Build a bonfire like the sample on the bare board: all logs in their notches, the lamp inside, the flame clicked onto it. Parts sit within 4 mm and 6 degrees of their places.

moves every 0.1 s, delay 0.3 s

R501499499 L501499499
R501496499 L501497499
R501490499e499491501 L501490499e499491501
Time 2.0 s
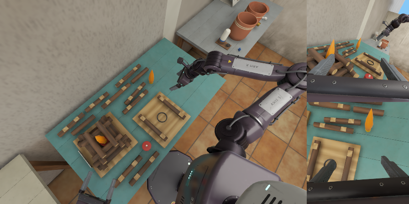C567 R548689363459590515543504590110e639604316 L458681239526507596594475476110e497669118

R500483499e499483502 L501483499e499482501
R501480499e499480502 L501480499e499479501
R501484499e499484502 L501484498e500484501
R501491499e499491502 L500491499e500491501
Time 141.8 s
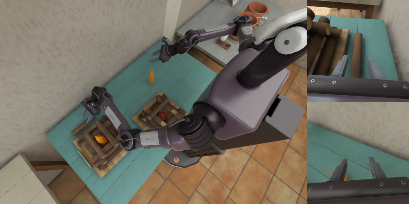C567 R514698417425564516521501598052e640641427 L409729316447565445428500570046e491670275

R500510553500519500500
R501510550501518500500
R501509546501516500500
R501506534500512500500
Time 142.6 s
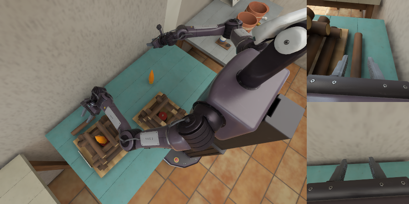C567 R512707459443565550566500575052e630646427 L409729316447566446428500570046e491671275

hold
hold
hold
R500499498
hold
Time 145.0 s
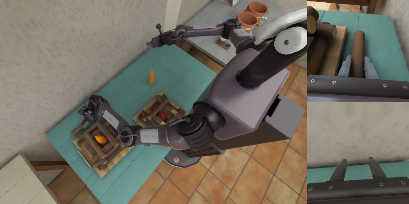C567 R511707461444565551567500574052e628647427 L402741308447566446428500570029e491670279

R515505508501500501500 L501489500
R527508514501499501500 L504479502500503500500
R537511519501497502500 L509470505500506500500
R543512523501497502500 L514465509500510500500
R545511524502497502500 L519464514500514500500
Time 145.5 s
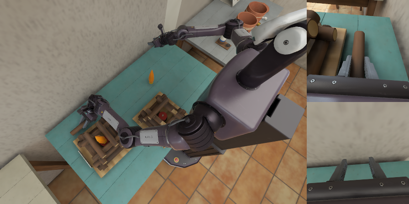C567 R515709463443564552567500574052e631646427 L402738308447566446429500570029e491670278

R543509524502497502500 L521470517500517500500
R540507522501497501500 L522478518500518500500
R530504516501498501500 L522486518500518500500
R519502510 L522491519500518500500
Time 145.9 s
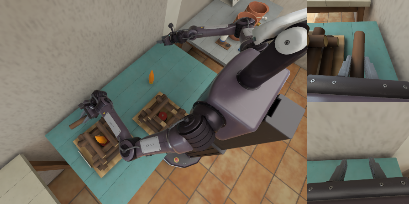C567 R534714475439561550564500577052e645643425 L408723314438566457443500582029e491670265

R509501504 L523493519500519500500
L523493518500519500500
R500499499500499500500 L524493518500519500500e504500487
L524493519500519499500e504500488
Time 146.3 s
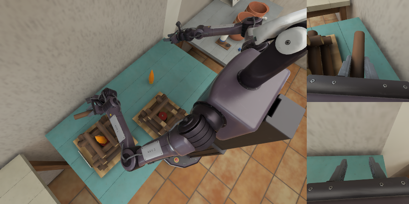C567 R545716482437560549562500578052e653640423 L418717323428565476468500595029e493670255

L524493519500518500500e501496490
L524492519500518500500e500495490
L525493518501519500500
L525493518501519500500
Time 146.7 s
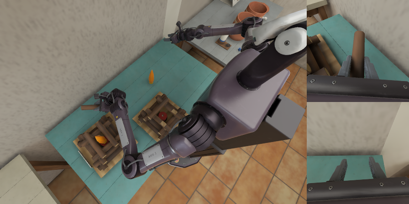C567 R545716482437560549561500579052e653640423 L428714332425566497497500600029e495668248

L525493518500519500500
L525492519500519500500
L526493519500518499500
L526493518500518499500
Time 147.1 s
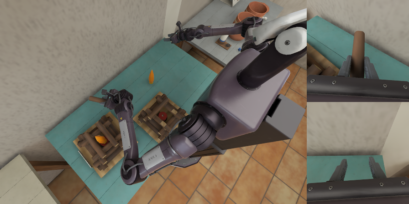C567 R545716482437560549561500579052e653640423 L438712341427566519525500597029e495665243

L526493518500519500500
L527493518500519500500
L527493518501519500500
L526492517501519500500e500501501
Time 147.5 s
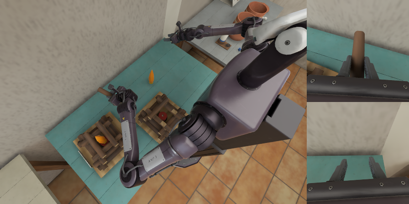C567 R545716482437560549561500579052e653640423 L449708351436566539552500586029e495663240

L527492517500519500500e500502503
L528492517500519500500
L527492517500518500500
L527493517500519499500
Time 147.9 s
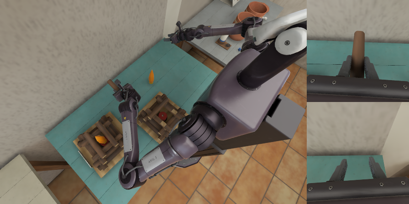C567 R545716482437560549561500579052e653640423 L461706359450566556574500567029e494662240

L528493517500519499500
L528492516500519500500
L528492515501519500500
L527493515501518500500
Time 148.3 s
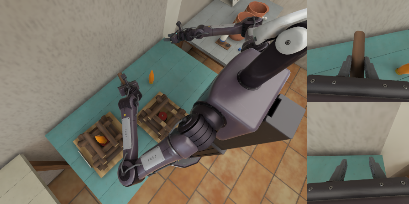C567 R545716482437560549561500579052e653640423 L472702368468566568590500543029e493662242

L527493515500518500500
L528492515500519500500
L528492515500519499500
L528492514500519499500
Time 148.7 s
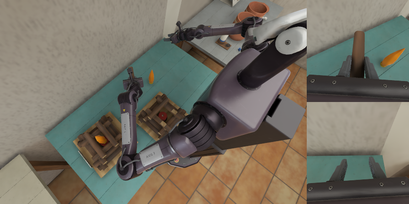C567 R545716482437560549561500579052e653640423 L484700376488566575599500515029e491663247

L528492514500519500500
L528492514500518500500
L527492513500518500500
L527493513500519500500
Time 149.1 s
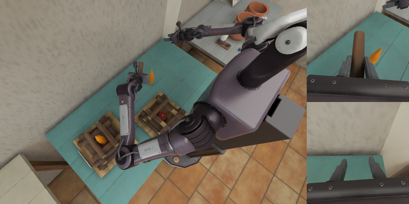C567 R545716482437560549561500579052e653640423 L497696384511566574599499486029e488664257

L527494513500519500500
L527495513500518500500
L526496512500518500500
L523496510500516500500
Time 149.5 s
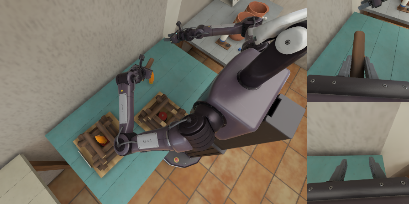C567 R545716482437560549561500579052e653640423 L509694391532566568591500458029e486664269

L517496507500512500500
L511497503500508500500
L505498500501504500500
L502499499
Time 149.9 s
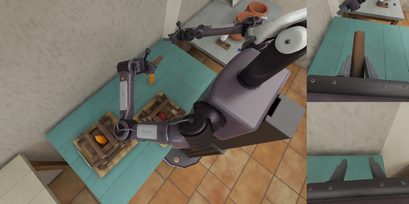C567 R545716482437560549561500579052e653640423 L519692397548566558577499436029e485662283

hold
hold
hold
hold
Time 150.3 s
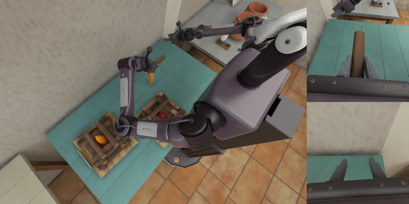C567 R545716482437560549561500579052e653639423 L521692398551566555574500432029e485661287

L499499498
hold
L499500498
hold
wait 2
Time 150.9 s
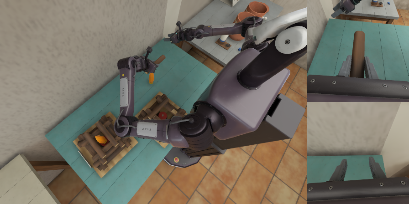C567 R545716482437560549561500579052e653639423 L521692398551566555574500432029e485661287

B498501500
B492505500
B483511500
B473517500
R501495494 B465523501
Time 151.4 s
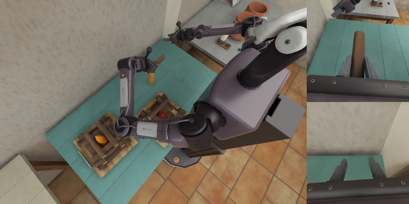C567 R545716482437560549561501579052e653639423 L521692398551566555574500432029e485661287

L501497495 B458527501
B453530500
B449533500
B447534501
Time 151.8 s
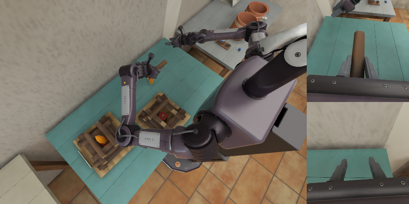C567 R548716469436560549561501579052e657639410 L524692386551566555574500432029e489661273

B446535501
B446535501
B448534500
B452531500
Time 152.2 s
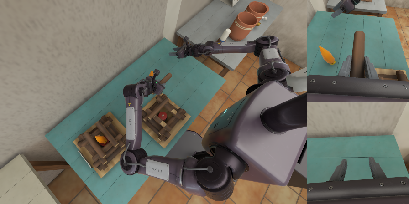C567 R555716443437560549561500579052e663639385 L531692360551566556574500433029e495661248

B457528500
B463524501
B470519501
B478513500
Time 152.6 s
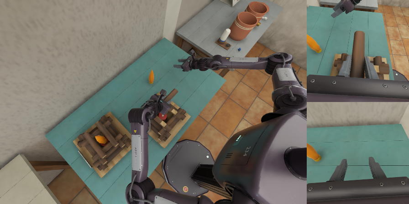C567 R561716416436560549561500579052e669640358 L538692332551566556574500433029e502661222

B488508500
hold
hold
hold
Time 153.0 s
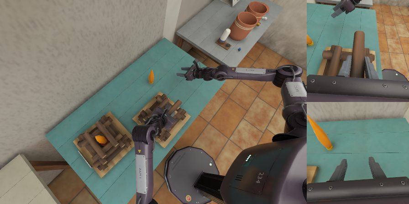C567 R565716400436560549561500579052e673640342 L542692316551566556574500433029e507661206

hold
L501498495500500500500
hold
L500499498
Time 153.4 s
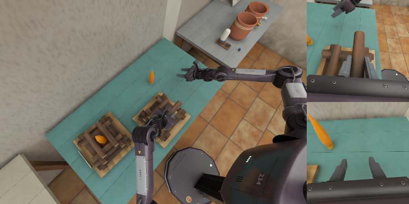C567 R565717400436560548561501579052e673640341 L541692316551566556574500433029e507661205

hold
hold
hold
L501508498
